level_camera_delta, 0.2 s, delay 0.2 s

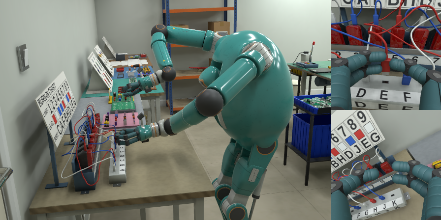R -217 371 1555, -94 31 -13, 2 44 90, 19, tips 0 -19 130, 12 18 131, -12 17 131. L -220 492 1278, -98 10 -19, -19 2 98, 7, tips 0 14 129, 12 -7 131, -12 -13 130. Base. Camera 587, -1 29 96, 100 4 0

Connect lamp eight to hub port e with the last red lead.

R522489558427542453501t500500500i500500500m500501500 L494512500500499500493t500486491i500511493m500512494 B500500500
